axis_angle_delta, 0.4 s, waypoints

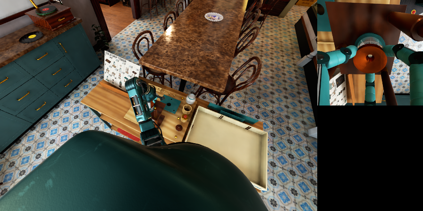R 368 342 282, -1 0 -100, -96 29 1, 50, tips 0 -33 152, 29 17 152, -29 17 152. Base. Head 38 59. Camera 83 42 934, 41 32 -85, 62 -79 0

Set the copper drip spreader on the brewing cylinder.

position: 0.0 0.0 -1.3; gripper: 3.5; thumb: 0.0 1.8 -0.7; index: -2.3 -1.3 -1.0; middle: 2.3 -1.4 -1.1
base: 0.0 0.0 0.0
